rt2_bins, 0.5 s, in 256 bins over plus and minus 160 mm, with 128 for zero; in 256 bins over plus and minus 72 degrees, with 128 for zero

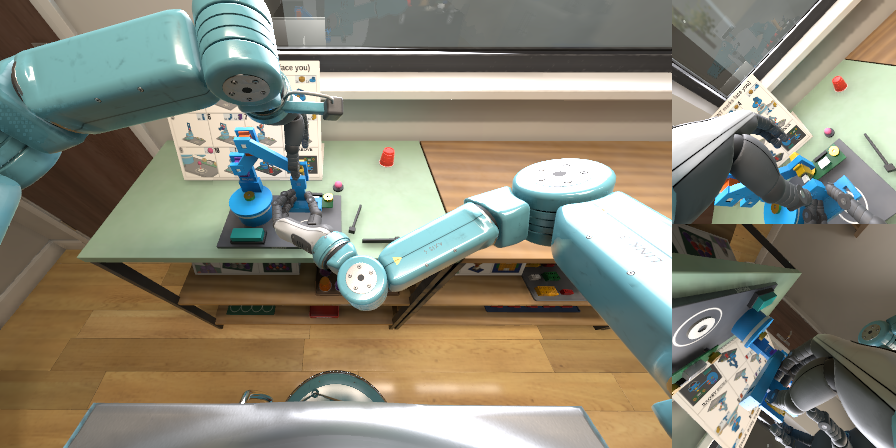R 485 76 944, 100 5 -3, -5 100 -1, 14, tips 16 31 125, 24 60 125, 7 60 126. L 528 74 1010, 2 0 -100, -100 0 -2, 74, tips 15 -2 124, 24 -91 125, 7 -91 125. Base. Camera 175 0 1274, 59 0 -80, 1 -100 0

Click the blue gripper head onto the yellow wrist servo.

0 134 128 128 128 128 128 255 128 128 128 128 128 128 128 128 128 128 128 128 128 128 128 60 128 128 128 128 128 128 128 128 128 128 128 128
